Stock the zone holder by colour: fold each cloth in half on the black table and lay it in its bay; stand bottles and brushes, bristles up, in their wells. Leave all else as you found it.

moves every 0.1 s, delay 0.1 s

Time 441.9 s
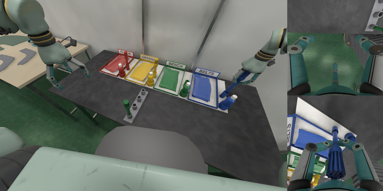C552 R642601355500600500461500408013t500485646i514508646m490506646e625541287 L420574334500600500599500513117t500567647i558467647m442467647e371529284 E508552

R500507499
R499508498
R499510498
R499511498
R500512498
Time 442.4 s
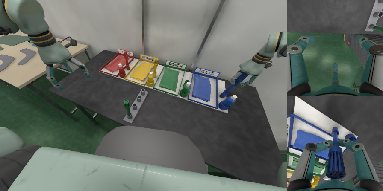C552 R642605355500600500461500408013t500485646i514508646m490506646e625543287 L420574334500600500599500513117t500567647i558467647m442467647e371529284 E508552

R500513498
R500514498
R499514498
R499512499
R499510498
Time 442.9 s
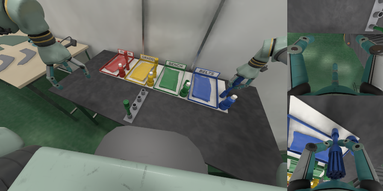C552 R642611355500600500461500408013t500485646i514508646m490506646e625546287 L420574334500600500599500513117t500567647i558467647m442467647e371529284 E508552

R500508498t501509496i488488492m506498498
hold
hold
hold
hold
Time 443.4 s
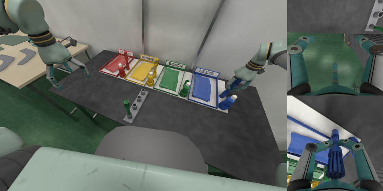C552 R642614355500600500461500408013t500485646i515507646m490506647e625548287 L420574334500600500599500513117t500567647i558467647m442467647e371529284 E508552

R499499499t500505498i493494496m503499498
Rt500501500i499500500m500499500
Rt500499500i501501500m499501500
Rt500497500i502501500m498502500
Rt500496499i503501499m497502499
Rt500492500i507503500m490506500
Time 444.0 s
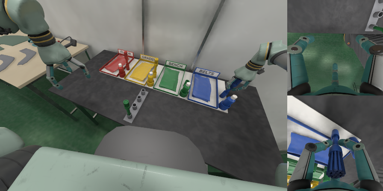C552 R642614355500600500461500408018t500482646i517509647m489507647e625548287 L420574334500600500599500513117t500567647i558467647m442467647e371529284 E508552

Rt500484500i513508500m483509500
Rt500482500i516510500m480511500
R500499498t500487500i512508500
Rm492505500
hold
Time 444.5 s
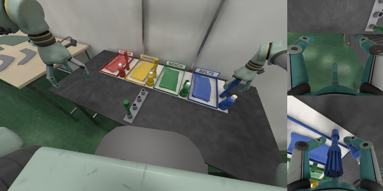C552 R642614355500600500461500408059t500462646i533519647m468518646e625548287 L420574334500600500599500513117t500567647i558467647m442467647e371529284 E508552

hold
R499494498
R499487498
R499477498
R500470498
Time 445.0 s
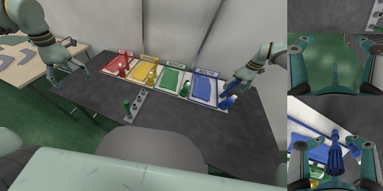C552 R642612355500600500461500408062t500461646i534519647m467519646e625546287 L420574334500600500599500513117t500567647i558467647m442467647e371529284 E508552

R500464499
R499461499
R499460499
R499461498
R499465498
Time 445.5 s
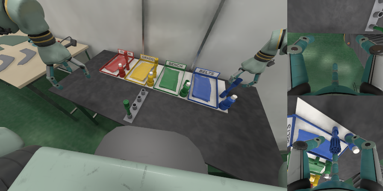C552 R642598355500600500461500408062t500461646i534520647m467519646e624538287 L420574334500600500599500513117t500567647i558467647m442467647e371529284 E508552

R499470498
R500479498
R500487498
hold
hold
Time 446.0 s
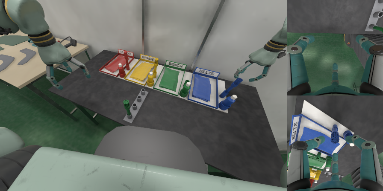C552 R642589355500600500461500408062t500461646i534520647m467519646e623534287 L420574334500600500599500513117t500567647i558467647m442467647e371529284 E508552

hold
hold
R492495495
R484491492t500501500i499499500m501499500
R475487489t500500501i499500500m500500501
R470485487t500500501m500500501
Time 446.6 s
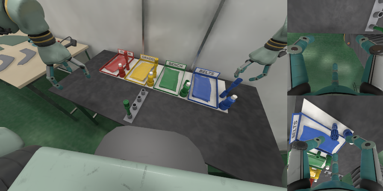C552 R639587354500600500461500408061t500462647i534519647m467519647e625532284 L420574334500600500599500513117t500567647i558467647m442467647e371529284 E508552

R465485485t500499500m499500500
R463488485t500500499m500500499
R461492485500499501500
R459496485500498501500t500501500
R456498485500497501500
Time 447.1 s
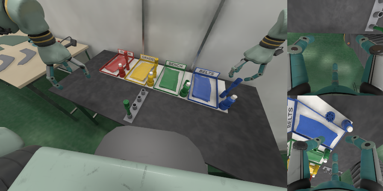C552 R624583349500600500462500407061t500461646i533520647m467519646e629530278 L420574334500600500599500513117t500567647i558467647m442467647e371529284 E508552

R453498485500497500500i499499500
R450499485500496500500m501500500
R448499485
R445499485500497501500
R443499484500497501500t500501500
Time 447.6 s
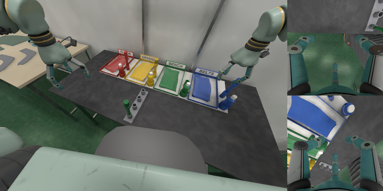C552 R604583343500600500466500406060t500462647i533519647m467519646e630530277 L420574334500600500599500513117t500567647i558467647m442467647e371529284 E508552

R441498484500496501500
R440499484500496501500
R438499485500496500500
R437499485500497500500t500501500i499499500
R436499485500497500500t500501500i499500500m501499500
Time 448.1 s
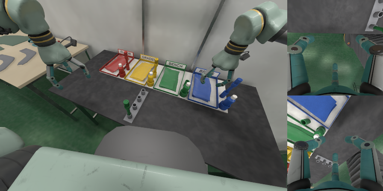C552 R580583337500600500471501404059t500463647i532519647m467519646e625529283 L420574334500600500599500513117t500567647i558467647m442467647e371529285 E508552

R436498484500497501500t500500499
R436499484500496501500t500499500
R436499484499496501500t500500501
R436499484499496501500t500500501
R437498485500497501500t500501500
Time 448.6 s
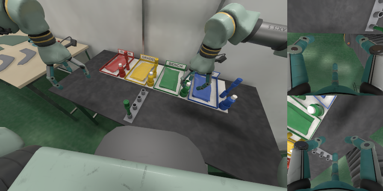C552 R554583331500600500476500403058t500463647i532519647m468518646e614529295 L420574334500600500599500513117t500567647i558467647m442467647e371529284 E508552

R438499485500497501500
R439499485500497500500i500499500
R440499485500496500500
R441498486
R444499486500497501500
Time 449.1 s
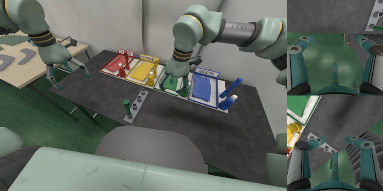C552 R529583326501600500480500402057t500464647i532518647m468518646e596528306 L420574334500600500599500513117t500567647i558467647m442467647e371529284 E508552

R446499486500497501500t500501500i499500500
R449499487500496501500m501499500
R451499487
R454499488500496500500
R457499488t500501500
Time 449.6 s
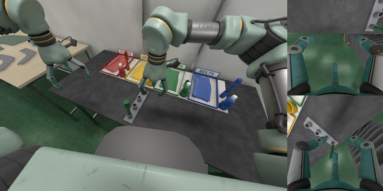C552 R508583321500600500485500401055t500465647i531518647m469518646e578528313 L420574334500600500599500513117t500567647i558467647m442467647e371529284 E508552

R459500488500497501500t500500499
R461502488t500499500
R462505488t500499500
R463508489
R465510489t500504499i495497499m505498499
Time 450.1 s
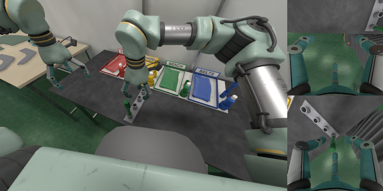C552 R492584317500600500487500401055t500464646i531518647m469518646e563529316 L420574334500600500599500513117t500567647i558467647m442467647e372529285 E508552

R468511490t500500501i499500500m500500501
R474511491t500503499i495497499m504498499
R480509493t500499501i501501501m498501501
R488505495t500499500
hold
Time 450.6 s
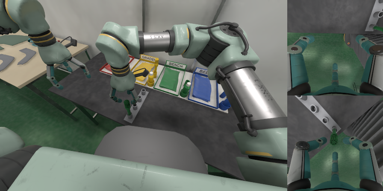C552 R482589314500600500487500401052t500466647i529517647m471517647e552532316 L420574334500600500599500513117t500567647i558467647m442467647e372529285 E508552

hold
Ri501500500
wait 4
R502499499
R503499499
hold
hold
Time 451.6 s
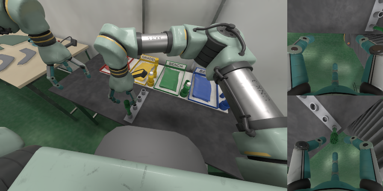C552 R481589314499600500487500401054t500465647i530517647m470518647e552532316 L420574334500600500599500513117t500567647i558467647m442467647e372529285 E508552

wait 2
R500501499
R499505500
R498509500
R498511500
R499513500
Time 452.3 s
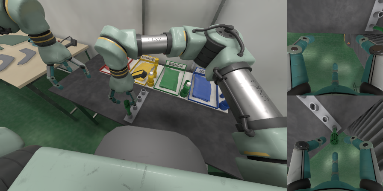C552 R481591314499600500487500401054t500465647i530517647m470518647e551534317 L420574334500600500599500513117t500567647i558467647m442467647e372529285 E508552

R500514499
R501516499
R501517498
R501519499
R501520499
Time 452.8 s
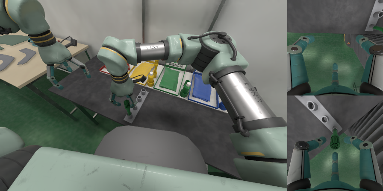C552 R481598314499600500487500401054t500465647i530517647m470518647e551538317 L420574334500600500599500513117t500567647i558467647m442467647e372529285 E508552

R501520499
R501521498
R501520498
R501520498i499499500m501499500
R501520499t500505499i493496498m506496498
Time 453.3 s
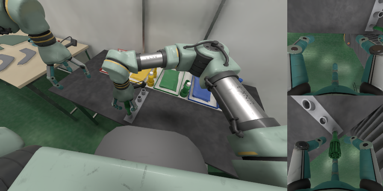C552 R481606314500600500487500401054t500465647i530517647m470517647e551544318 L420574334500600500599500513117t500567647i558467647m442467647e372529285 E508552

R501520499t500503500i496498500m503498500
R501519499t500503500i496498499m504498499
R501515499t500508498i490494497m510494497
R501510498t500502500i498499500m502499500
Ri503502501m498501501
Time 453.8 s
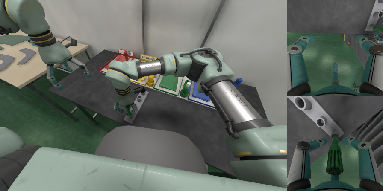C552 R481614314499600500487500401036t500472645i521512645m478512645e551549318 L420574334500600500599500513117t500567647i558467647m442467647e372529285 E508552

Rm495503502
Rt500503501i498499501m502499501
Ri496498500
Rt500505500
Rt500506500i495497500m504498500
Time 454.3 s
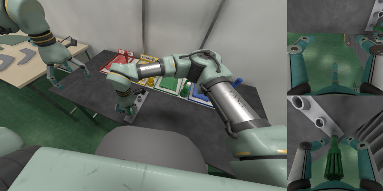C552 R481615314499600500487500401036t500474647i522513647m478513647e551550318 L420574334500600500599500513117t500567647i558467647m442467647e372529285 E508552

Rt500505500m504498500
Rt500505500i496497500m504498500
Rt500505500i495497500m504497500
Rt500505500i495497500m504497500
Rt500505500i495497500m505497500
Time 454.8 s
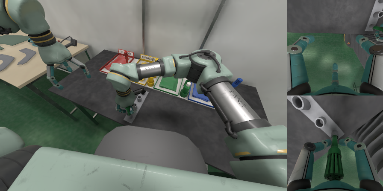C552 R481615314499600500487500401022t500482647i516509647m483510647e551550318 L420574334500600500599500513117t500567647i558467647m442467647e372529285 E508552

Rt500505500i495497500m505498500
Rt500505500i495497500m505498500
Rt500504498i495497497m505497497
Rt500509495i487493492m513492492
Rt500515491i480489486m519489487
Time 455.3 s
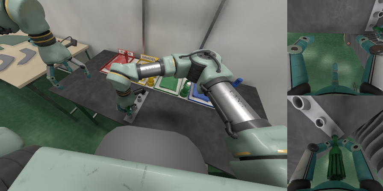C552 R481615314499600500487500401014t500486647i513507647m486508647e551550318 L420574334500600500599500513117t500567647i558467647m442467647e372529285 E508552

Rt500516491i480489486m520489487
hold
Ri481489487
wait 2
R501495499
R501491499
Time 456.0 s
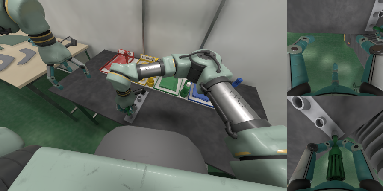C552 R481615314499600500487500401012t500487646i512507646m487507646e551550318 L420574334500600500599500513117t500567647i558467647m442467647e372529285 E508552

R501486499
R501484499
R501482499
R501482499
R500481499
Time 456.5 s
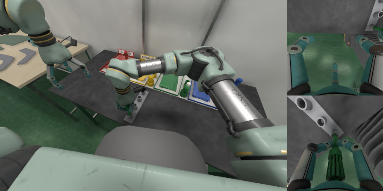C552 R481610314500600500487500401012t500487646i512507646m487507646e551546318 L420574334500600500599500513117t500567647i558467647m442467647e372529285 E508552

R500481499
R501481499e497490499
R502481499e498491499
R505481501e502491499
R510482503e507489499
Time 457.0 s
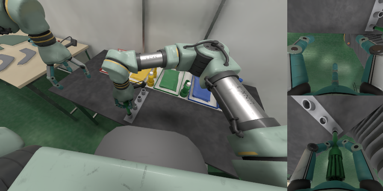C552 R481603314500600500487500401012t500487646i512507646m487507646e551541318 L420574334500600500599500513117t500567647i558467647m442467647e372529285 E508552

R517482507e515488499
R524482511e521489499
R530485515500500500500
R534487518
R537491520500502499500
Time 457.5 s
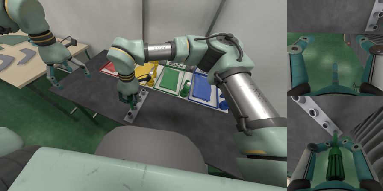C552 R488596319499600500487500401012t500487646i512507646m487507646e561537317 L420574334500600500599500513117t500567647i558467647m442467647e372529285 E508552

R539493522500503499500
R543495525500505500500
R547496528500505500500
R553497532500505500500
R557497535501505500500
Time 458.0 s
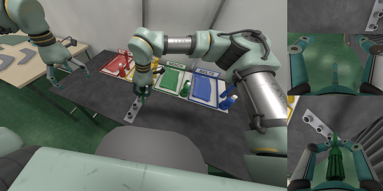C552 R505594329500600500482500402012t500487646i512507646m487507646e576535315 L420574334500600500599500513117t500567647i558467647m442467647e372529284 E508552

R560497538501505500500
R561497540501505500500
R562497541500505499500
R562497541500505499500
R561497541500505500500
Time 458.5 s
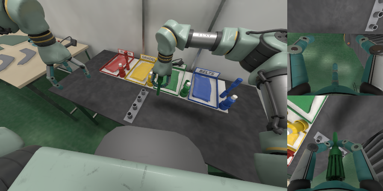C552 R528594345500600500475500403012t500487646i512507646m487507646e591534310 L420574334500600500599500513117t500567647i558467647m442467647e371529284 E508552

R560498540501505500500
R557498539501505500500i481490488m519488487
R554498537501505499500
R550499536500505499500
R547500536500505500500
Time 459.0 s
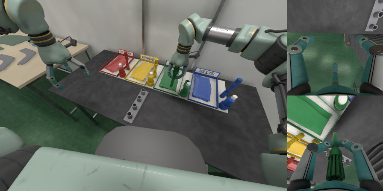C552 R551594362500600500469500405012t500487646i512507646m487507646e596533307 L420574333500600500599500513117t500567647i558467647m442467647e371529284 E508552

R544501535501505500500
R542502534501505500500
R539503529501505499500
R535503524501505499500
R531503517
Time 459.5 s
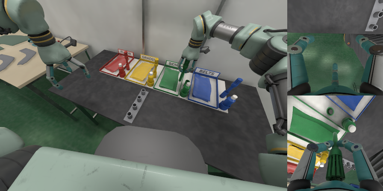C552 R568595376500600500462499407012t500487646i512507646m487507646e592535310 L420574333500600500599500513117t500567647i558467647m442467647e371529284 E508552

R528504511
R526504506
R524505504
R522505502
R520504501
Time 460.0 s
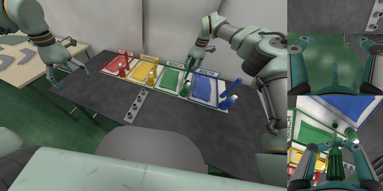C552 R578597381500600500460500408012t500487646i512507646m487507646e591538311 L420574333500600500599500513117t500567647i558467647m442467647e371529284 E508552

R516504499
R513503498
R508502498
hold
hold
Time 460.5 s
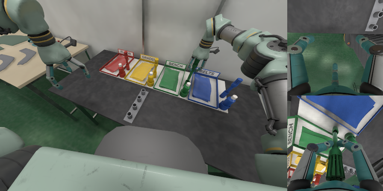C552 R584599381500600500460500408012t500487646i512507646m487507646e591539310 L420574333500600500599500513117t500567647i558467647m442467647e371529284 E508552

hold
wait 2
R500498497
R500499496
hold
hold
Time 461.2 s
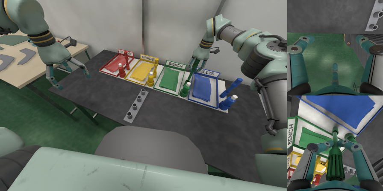C552 R584599381500600500460500408012t500487646i512507646m487507646e592539310 L420574333500600500599500513117t500567647i558467647m442467647e371529284 E508552

R500498497500500501500
hold
hold
R500500498
R500501498
R500503498
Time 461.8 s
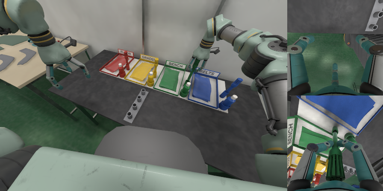C552 R584599381500600500460500408012t500487646i512507646m487507646e592539310 L420574333500600500599500513117t500567647i558467647m442467647e371529284 E508552

R500504498
R500505498
R500505497
R500506497
R500506497
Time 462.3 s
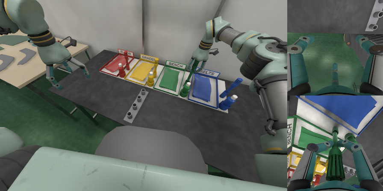C552 R583601381500600500460500408012t500487646i512507646m487507646e592540310 L420574333500600500599500513117t500567647i558467647m442467647e371529284 E508552

R500507497
R501508498
R501510498
R501511498
R500512498
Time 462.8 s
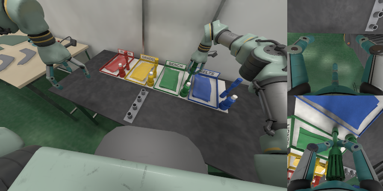C552 R583605381500600500460500408012t500487646i512507646m487507646e592543310 L420574333500600500599500513117t500567647i558467647m442467647e371529284 E508552

R500513497
R500514497m520489487
R501514497
R501514498
R501512498
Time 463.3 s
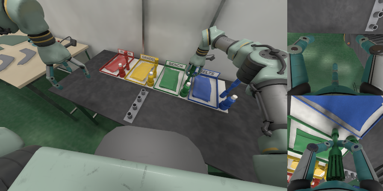C552 R583610381500600500460500408012t500487646i512507646m487507646e593546311 L420574333500600500599500513117t500567647i558467647m442467647e371529284 E508552

R500511498
R500509498
hold
hold
hold
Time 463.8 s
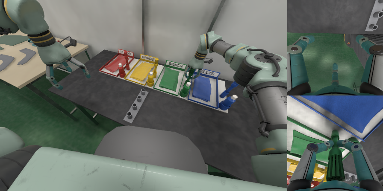C552 R583615381500600500460500408012t500487646i512507646m487507646e592548311 L420574333500600500599500513117t500567647i558467647m442467647e371529284 E508552

hold
Rt500508496i490495495m511494494
Rt500499500i499500500m501500500
Rt500498500i501501500m499501500
Rt500498500i502501500m498501500
Rt500497499i503502499m497501499
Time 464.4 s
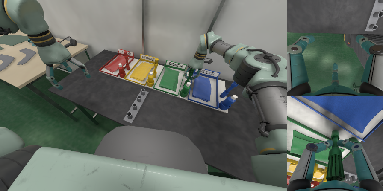C552 R583615381500600500460500408017t500484646i514508647m485509647e592549311 L420574333500600500599500513117t500567647i558467647m442467647e371529284 E508552

Rt500492500i507504500m493504500
Rt500484500i514508500m487508500
Rt500480500i518510500m483510500
Rt500485500i514508500
hold
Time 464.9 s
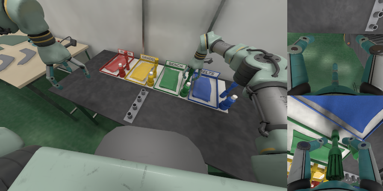C552 R583615381500600500460500408056t500464646i530518646m469518646e592548311 L420574333500600500599500513117t500567647i558467647m442467647e371529284 E508552

Rm497502500
hold
R501495497
R500487497
R500477497
R500469498
